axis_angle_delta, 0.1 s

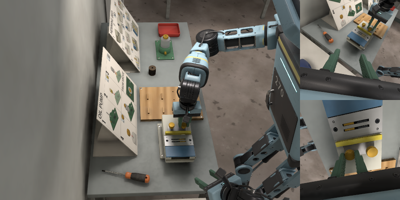R 451 -37 100, 1 1 -100, 100 5 1, 23. L 429 280 219, 37 -73 -58, -89 -46 0, 50. Base. Camera 667 791 1193, -5 -66 -75, -100 5 3

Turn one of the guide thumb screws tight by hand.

right position: 0.0 -0.1 0.0; gripper: 3.8
left position: 0.0 0.0 0.0
base: 0.0 0.0 0.0
